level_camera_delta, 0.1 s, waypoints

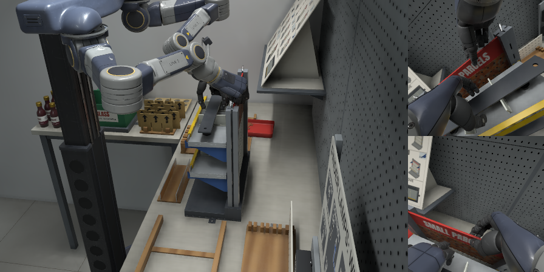R 84 541 1181, 9 88 46, 98 -1 -18, 0, tips 15 40 124, 24 53 125, 6 53 126, -10 40 60, -21 40 55. L 9 593 1251, 4 100 -1, -98 4 17, 52, tips 16 -13 124, 24 -80 125, 6 -81 125, -10 -41 66, -21 -39 59. Base. Camera 912, -2 50 87, 100 4 0

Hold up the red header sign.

R499465499500500500501t507544470i494478488m497477484r500501497l500501497 L497466501501501501498t500498500i500502500m500502500r500500499l501499500 B501500500
